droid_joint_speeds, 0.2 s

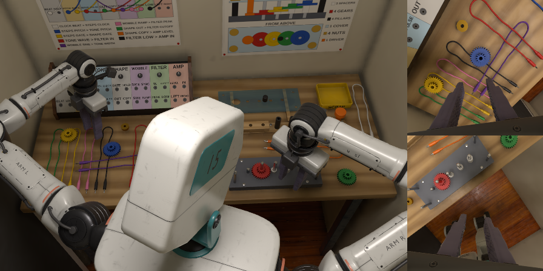R joints 125 44 -102 120 -63 89 -82, 355 -161 207, 1 1 -100, -43 -90 -1, 36. L joints 125 70 -126 95 101 -96 -6, 403 454 118, -15 6 -99, -44 -90 2, 45. Torso joints 362. Base. Camera -210 -135 1178, 54 20 -82, 30 -95 -3

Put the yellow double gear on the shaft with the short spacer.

[0.35, 0.53, 0.26, 0.38, 0.39, 0.41, 0.02, 0.72, -0.28, -0.09, 0.01, -0.92, -0.07, -0.04, -0.49, 0.65, 0.000, 0.000, 0.000, 0.00]
